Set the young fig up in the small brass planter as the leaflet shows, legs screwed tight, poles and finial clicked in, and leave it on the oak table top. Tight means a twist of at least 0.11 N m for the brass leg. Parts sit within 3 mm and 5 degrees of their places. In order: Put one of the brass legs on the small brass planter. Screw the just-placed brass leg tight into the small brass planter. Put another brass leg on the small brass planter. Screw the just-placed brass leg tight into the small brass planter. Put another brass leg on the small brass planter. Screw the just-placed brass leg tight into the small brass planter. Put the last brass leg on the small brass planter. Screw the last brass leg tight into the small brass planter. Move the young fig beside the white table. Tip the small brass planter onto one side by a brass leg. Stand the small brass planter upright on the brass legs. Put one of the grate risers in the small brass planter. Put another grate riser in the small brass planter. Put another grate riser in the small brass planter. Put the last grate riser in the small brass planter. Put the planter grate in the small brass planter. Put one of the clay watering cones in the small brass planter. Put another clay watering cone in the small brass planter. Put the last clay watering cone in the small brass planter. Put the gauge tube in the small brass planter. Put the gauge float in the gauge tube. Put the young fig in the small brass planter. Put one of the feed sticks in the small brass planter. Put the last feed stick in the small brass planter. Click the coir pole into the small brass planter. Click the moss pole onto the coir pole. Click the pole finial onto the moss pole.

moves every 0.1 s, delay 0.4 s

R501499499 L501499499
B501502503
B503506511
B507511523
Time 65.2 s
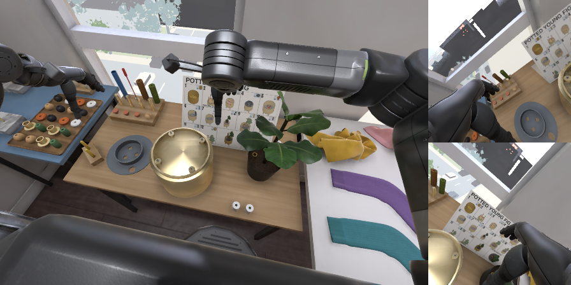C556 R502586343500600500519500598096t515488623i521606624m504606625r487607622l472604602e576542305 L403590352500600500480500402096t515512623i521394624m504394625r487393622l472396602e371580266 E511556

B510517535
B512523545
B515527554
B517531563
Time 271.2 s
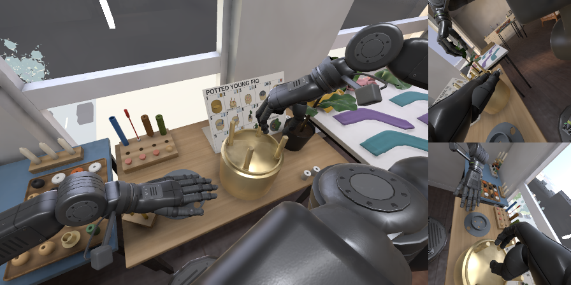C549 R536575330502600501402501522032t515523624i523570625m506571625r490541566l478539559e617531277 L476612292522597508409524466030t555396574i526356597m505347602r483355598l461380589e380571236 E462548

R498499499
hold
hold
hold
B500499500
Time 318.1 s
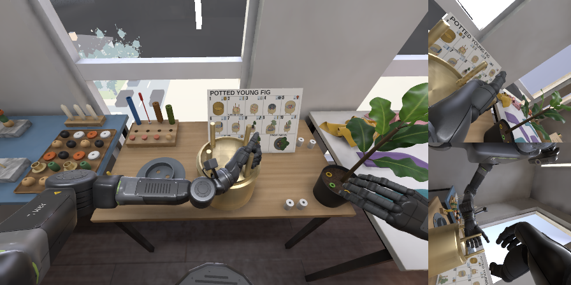C548 R575592297453542577424435489039t514520624i521574625m504574626r488574621l472576609e610588189 L537600330600495498498495400000t566405579i522450572m505450573r488453572l471452573e413594298 E503546

L487465512485499486500t493496499i500500498m500500497r500501497
L491466510486498486500t494497499m500500499r500500499l500500499
L497470507489494488500t496498499l500500499
L501475506491490490500t497499499i500500499m500500499r500500499
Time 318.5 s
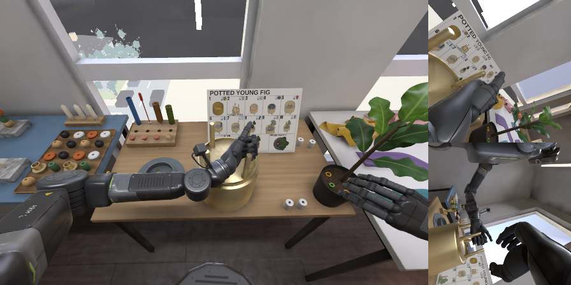C548 R575592297453542577424436489039t514520624i521574625m504574626r488574621l472576609e611588189 L532588335598479501496479402000t561403579i522450569m505450569r488453570l471453572e409592298 E503546

L504484505494487493500m500499500l500500499
L504491504497488496500m500500499
L502497502499493498500i500500499r500500499l500500499
Lm500500499l500500499
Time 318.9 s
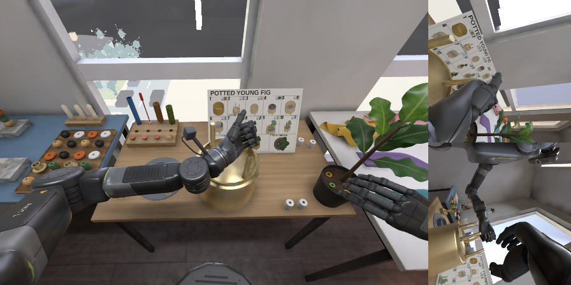C548 R575592297453542577424436489039t514520624i521574625m504574626r488574621l472576609e611588189 L530576338593465511497465407000t555400578i522450568m505450568r488453569l471453571e410591299 E503546

Li500500499m500500499r500500499l500500499
Lm500500501
L499500499502502503500t503501501i500499508m500500510r500498508l500498504
L499500496505504505500t507503502i500495520m500492525r500492521l500497509
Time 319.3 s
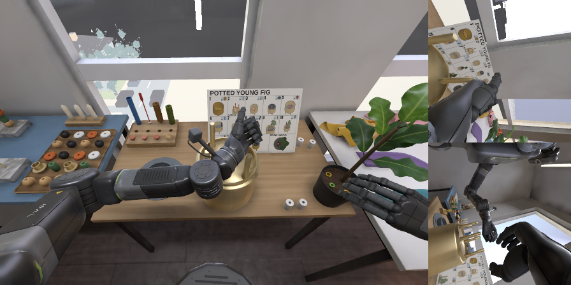C548 R575592297453542577424435489039t514520624i521574625m504574626r488574621l472576609e610588189 L531573340589460524508461408000t554400577i522450567m505450567r488453568l471453569e417594300 E503546

L499500494507505507500t508503502i500487525m500488527r500487524l499495509
L499501492509506510500t507503501i500489517m500485520r500491514l499496506
L499500491511508512500i500493508m500490510r500492507l499495505
L499500490513510514500i500496503r500496503l500496503
